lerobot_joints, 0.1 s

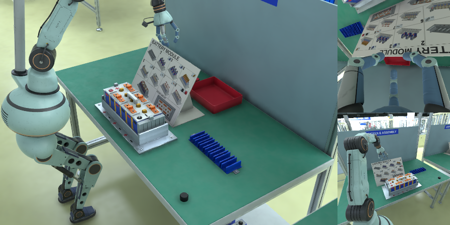R joints 25 18 73 -13 67 -67, 494 -301 311, 9 -36 -93, 70 68 -19, 48, tips 0 -32 146, 28 16 147, -28 16 146. Torso joints 206. Base. Camera -514 -1859 1153, 45 70 -56, 84 -54 0
{"j1.pos": 25.3, "j2.pos": 17.6, "j3.pos": 72.7, "j4.pos": -13.4, "j5.pos": 67.3, "j6.pos": -66.5, "grip.pos": 34, "thumb_x.pos": 0.0, "thumb_y.pos": -32.1, "thumb_z.pos": 146.4, "index_x.pos": 27.6, "index_y.pos": 16.0, "index_z.pos": 146.8, "middle_x.pos": -27.5, "middle_y.pos": 16.0, "middle_z.pos": 146.5, "t1.pos": 205.8, "forward.pos": 0.0, "left.pos": 0.0, "turn_left.pos": 0.0}

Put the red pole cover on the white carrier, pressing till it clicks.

{"j1.pos": 21.4, "j2.pos": 21.0, "j3.pos": 68.9, "j4.pos": -19.0, "j5.pos": 65.6, "j6.pos": -69.9, "grip.pos": 34, "thumb_x.pos": 0.0, "thumb_y.pos": -32.2, "thumb_z.pos": 146.4, "index_x.pos": 27.7, "index_y.pos": 16.3, "index_z.pos": 146.8, "middle_x.pos": -27.3, "middle_y.pos": 16.1, "middle_z.pos": 146.4, "t1.pos": 205.8, "forward.pos": -0.1, "left.pos": -0.1, "turn_left.pos": 0.0}
